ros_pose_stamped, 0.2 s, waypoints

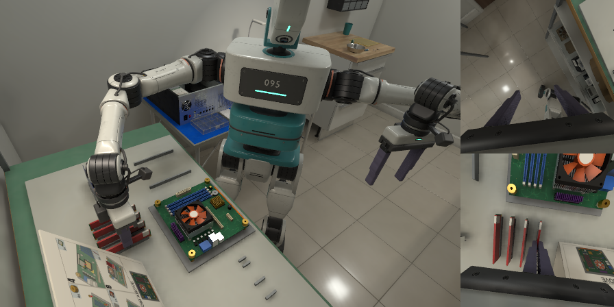R 595 -294 48, 1 0 -100, 65 76 0, 3. L 299 368 199, 0 0 -100, 45 -89 0, 90. Base. Camera 950 28 703, -77 -13 -63, -23 97 7
right_pose: {position: {x: 0.5949, y: -0.2939, z: 0.0482}, orientation: {x: 0.344, y: 0.939, z: -0.001, w: 0.003}}
right_gripper: {position: 0.0034}
left_pose: {position: {x: 0.2993, y: 0.3679, z: 0.1987}, orientation: {x: -0.973, y: -0.230, z: -0.002, w: 0.001}}
left_gripper: {position: 0.0895}
base: {forward: 0.0000, left: 0.0000, turn_left: 0.000}

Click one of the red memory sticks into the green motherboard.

right_pose: {position: {x: 0.5949, y: -0.2939, z: 0.0522}, orientation: {x: 0.344, y: 0.939, z: 0.000, w: 0.003}}
right_gripper: {position: 0.0000}
left_pose: {position: {x: 0.2990, y: 0.3682, z: 0.1987}, orientation: {x: -0.973, y: -0.230, z: -0.002, w: 0.001}}
